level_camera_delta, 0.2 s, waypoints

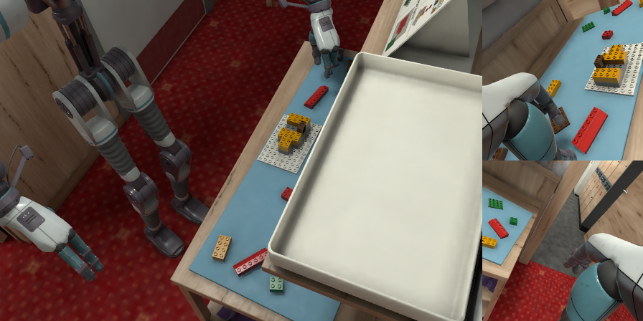R -463 847 413, 1 100 0, 79 -1 -61, 119, tips 21 -14 152, 30 130 154, 6 130 155. L 137 989 1064, -1 100 -2, -35 2 93, 27, tips 21 -25 153, 22 -91 155, 8 -54 92. Base. Camera 1096, -10 80 59, 99 12 0

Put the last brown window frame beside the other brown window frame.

R500500500500500500500t500500500i500500500m500500500 L517506544501481500501t500500500i500501500m500500500 B500500500
